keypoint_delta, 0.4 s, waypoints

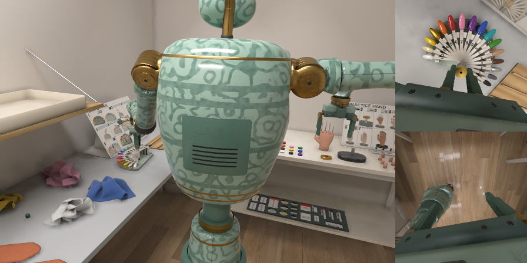R 568 362 1073, 0 100 0, 98 0 -17, 110. L -307 557 1378, 0 100 1, 8 -1 100, 25. Base. Camera 654, 1 32 95, 100 -2 0

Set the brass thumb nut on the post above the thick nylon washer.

L500516500499500495500500504 B500500500
